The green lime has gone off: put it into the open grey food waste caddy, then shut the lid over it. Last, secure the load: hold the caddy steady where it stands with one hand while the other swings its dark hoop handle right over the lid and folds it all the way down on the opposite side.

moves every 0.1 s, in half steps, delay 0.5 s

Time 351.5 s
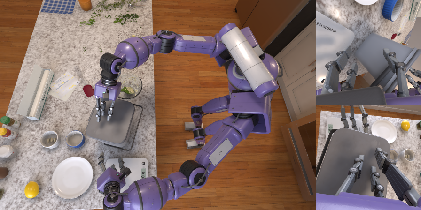C566 R454696320482579442403494522024e521675412 L458729274476567570430438535080e552700257

R525468509509504511500 L487512523
R543478511514504516500 L485514526
R555494515520506521500 L482518528
R562508518521508523500 L482518528
R566514518523508523500 L485514524
R568514519525506525500 L488510519
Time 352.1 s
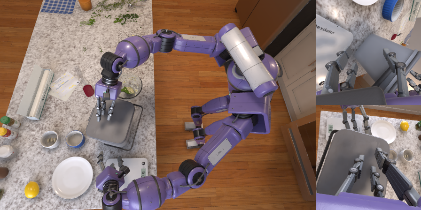C566 R456693321479580444403491523024e521672415 L456730277476567570430438535080e550701259

R568512519525506525500 L493506511
R566514516523508523500 L498502504
R567518514523508523500
R565532510523508523500
R562544506524506521500
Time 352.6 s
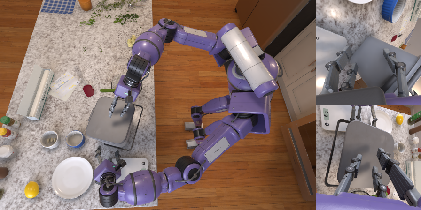C566 R472693325457582462410465525035e523666426 L451735284476567571430438535080e547703263

R555554499522506519500
R545558494516506516500
R533548492513504512500
R521532497509502505500
R510514499
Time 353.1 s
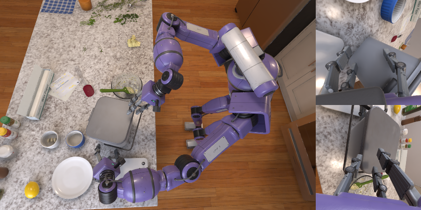C566 R491699330436575484424439521035e524661422 L451735285476567570430438535080e547704263

R504504500500500500500
hold
hold
R494506499 L500502502
R488512499502500498500 L499502506
